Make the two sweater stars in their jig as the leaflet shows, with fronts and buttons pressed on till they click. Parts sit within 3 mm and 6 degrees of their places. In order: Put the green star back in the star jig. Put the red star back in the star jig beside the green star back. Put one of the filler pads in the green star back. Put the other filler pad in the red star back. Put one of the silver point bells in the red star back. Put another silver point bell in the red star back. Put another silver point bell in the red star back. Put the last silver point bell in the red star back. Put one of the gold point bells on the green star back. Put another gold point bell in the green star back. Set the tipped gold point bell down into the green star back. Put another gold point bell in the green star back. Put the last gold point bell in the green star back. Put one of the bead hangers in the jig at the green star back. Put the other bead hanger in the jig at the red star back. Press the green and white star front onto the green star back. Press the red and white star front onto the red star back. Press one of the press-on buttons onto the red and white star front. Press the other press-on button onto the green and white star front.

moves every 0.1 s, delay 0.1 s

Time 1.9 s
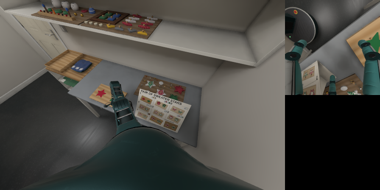C556 R447693347500600500501500600148t500416653i573542653m427542653e472614307

hold
B504500504
B513500513
B526501526
R499502503 B538501538
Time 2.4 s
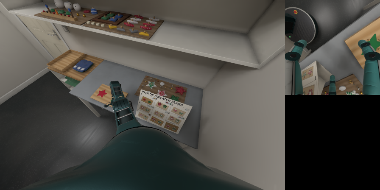C555 R447693348500600501501499600148t500416653i573542653m427542653e471614309

B548502548
B557503556
R498501501 B562503561
B564504563
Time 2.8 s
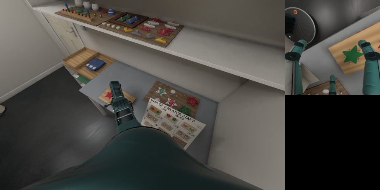C556 R447693347500600500501500600148t500416653i573542653m427542653e471614307

B563504563
B560503559
B554503552
B545502545
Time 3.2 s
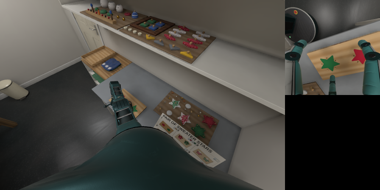C556 R447693346500600500501500600148t500416653i573542653m427542653e473614304

B534501533
R501498498 B522501520
R502498497
B503501496
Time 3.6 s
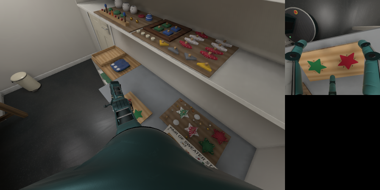C556 R447693346500600500501500600148t500416653i573542653m427542653e472614306

B503500484
B507500473
R501501503 B510500461
R501502504 B513500451
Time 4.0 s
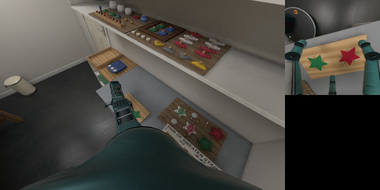C555 R447693347500600500501500600148t500416653i573542653m427542653e472614308

B516500442
B518499435
R502499499 B520499428
B521499423
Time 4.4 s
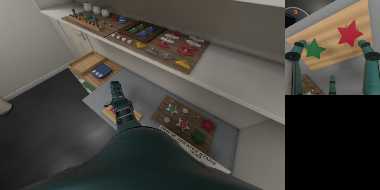C556 R448693347500600500501500600148t500416653i573542653m427542653e472614307

B522499420
B522499417
B522499417
B521498419
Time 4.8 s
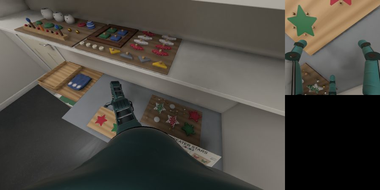C556 R448693347500600500501500600148t500416653i573542653m427542653e472614307

B520499423
B519499429
B518499436
B515499444
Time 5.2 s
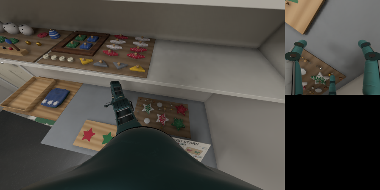C556 R448693347500600500501500600148t500416653i573542653m427542653e472614307

R499500500 B513499454
B510499465
R499499499 B507500476
B503500489
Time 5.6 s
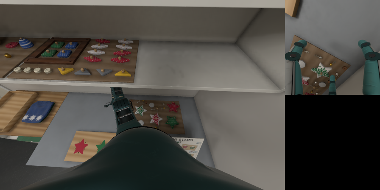C556 R447693347500600500501500600148t500416653i573542653m427542653e472613307

R498499498
hold
hold
hold
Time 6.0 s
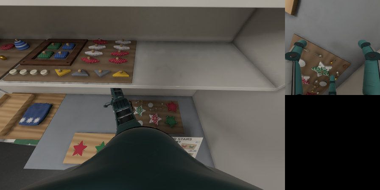C556 R447693347500600500501500600148t500416653i573542653m427542653e472614307

hold
R502500501
R509501505501499501500t500506500i495497500m505497500
R519503511503497502500t500512500i490494500m510494500
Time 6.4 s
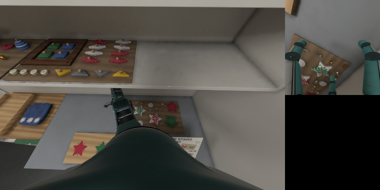C556 R450694348499600501500499600144t500420653i570540653m430540653e473614307

R535506519506495502500t500511500i490494500m510494500
R550507525508493503500t500509500i491495500m509495500
R559507525508491503500t500506500i491495500m509495500
R563506522508490501500t500505500i491495500m509495500
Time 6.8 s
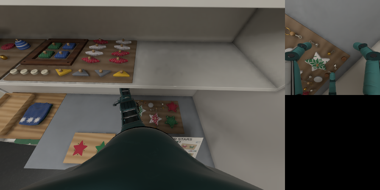C556 R468696357494599510491489599120t500431653i559534653m441534653e484618307

R565505517507490500500t500505500i497498500m503498500
R565503511506490499500t500507500i497498500m503498500
R566502504505490498500t500501500i499499500m501500500
R566502499504491497500t500507500i484491499m516491499
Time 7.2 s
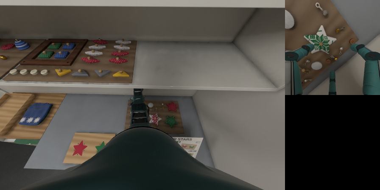C556 R499698362492598518474480595107t500437653i553531653m447531653e497623304

R566502493502491497500t500499500i499499500m501499500
R566501488500490496500t500502500i499499500m501499500
R564500482499491496500t500501500i506503500m495503500
R562499476498491496500
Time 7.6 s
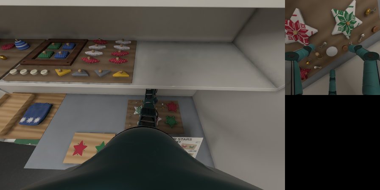C556 R527698356494598517461482590100t500440653i550529653m450529653e509627299

R559498471497492496500
R557498467495492496500
R553498464493493496500
R548496463493494496500
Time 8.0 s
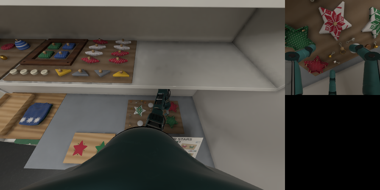C556 R551697341497600509450491586101t500441653i551530653m449529653e517631292

R540496464493495497500
R533496469494496497500
R523497477495497498500
R515497484497498499500
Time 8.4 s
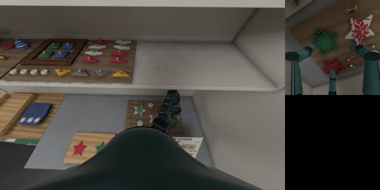C556 R563696329499600502445498583101t500441653i551530653m449529653e522633286

R508498491498499499500
R503500496
hold
R500500500
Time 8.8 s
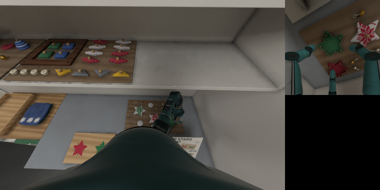C556 R566695327500600500444500583101t500441653i551530653m449529653e522634285

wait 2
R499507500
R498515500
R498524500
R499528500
